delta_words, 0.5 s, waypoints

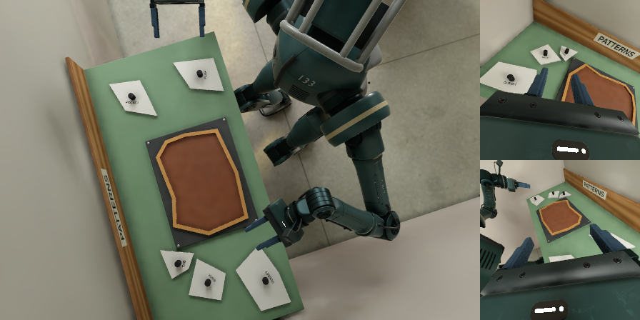R -151 902 446, 2 39 -92, -100 3 -1, 110. L 54 972 -97, -73 52 -44, -54 -4 84, 46. Base. Camera 1154, 1 99 11, 100 -1 0

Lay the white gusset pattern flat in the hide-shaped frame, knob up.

L right 1 down 44 near 65 tipaway 2 ccw 34 tipright 4 B500500500
